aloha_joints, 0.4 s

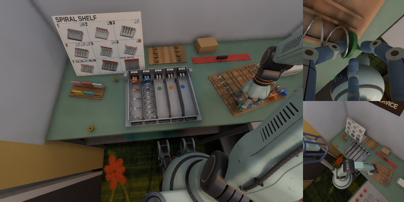R joints 38 15 119 -10 49 136, 229 -271 58, -30 -8 -95, -93 -22 31, 27, tips 0 -22 147, 19 11 147, -19 11 147. Torso joints 174. Base. Camera 40 205 602, 42 -4 -90, -9 -100 0
[0.665, 0.258, 2.075, -0.173, 0.857, 2.367, 0.19, 0.000, -0.022, 0.147, 0.019, 0.011, 0.147, -0.019, 0.011, 0.147, 0.174, 0.000, 0.000, 0.000]

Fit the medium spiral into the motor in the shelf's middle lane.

[0.664, 0.257, 2.075, -0.173, 0.857, 2.368, 0.09, 0.000, -0.015, 0.147, 0.011, 0.007, 0.146, -0.011, 0.007, 0.146, 0.174, 0.000, 0.000, 0.000]
